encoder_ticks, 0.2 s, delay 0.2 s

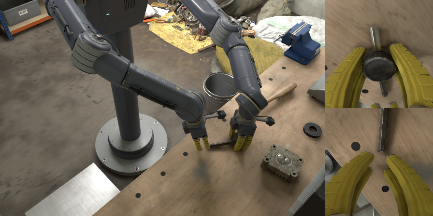R joints 94 7 -124 65 -79 54 -32, 724 18 908, 11 25 -96, 91 -41 0, 21. L joints 75 10 -77 40 -140 103 63, 781 146 888, 0 0 -100, 91 -41 0, 39. Camera 1182 -435 1824, -57 34 -75, 51 86 0
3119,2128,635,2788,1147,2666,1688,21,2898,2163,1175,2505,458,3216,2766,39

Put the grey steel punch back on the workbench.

3067,2209,723,2856,1144,2478,1725,35,2893,2160,1176,2500,458,3210,2767,30
